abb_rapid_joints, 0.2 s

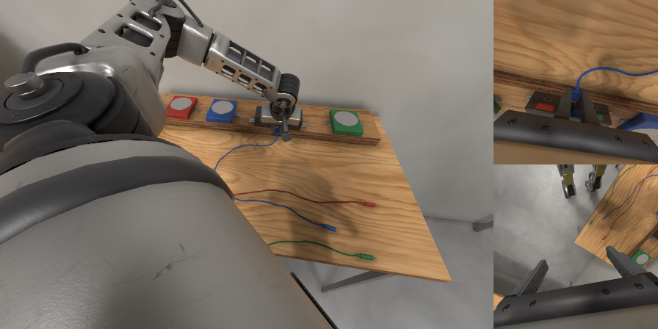R joints 151 29 -118 89 -39 99 -129, 379 -139 478, 0 0 -100, 0 100 0, 110. L joints 94 63 -122 100 -118 61 -86, 469 392 67, 26 26 -93, -70 71 0, 16. Torso joints 463. Base. Head 53 52. Camera 85 60 510, 37 49 -79, 80 -60 0
T_ROB_R: MoveAbsJ [150.8,28.7,-118.3,89.0,-39.4,98.6,-129.4], vmax, fine, tool0;
T_ROB_R: g_MoveTo 110.0;
T_ROB_L: MoveAbsJ [94.4,62.6,-122.2,100.3,-117.9,61.0,-85.7], vmax, fine, tool0;
T_ROB_L: g_MoveTo 15.9;
Set_torso [463.4];
Set_base [0.0,0.0,0.0];
Set_head [52.8,51.9];

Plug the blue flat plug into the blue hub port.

T_ROB_L: MoveAbsJ [94.1,62.3,-122.1,98.9,-117.4,60.5,-86.8], vmax, fine, tool0;
T_ROB_L: g_MoveTo 0.0;
Set_base [-0.1,0.0,0.0];
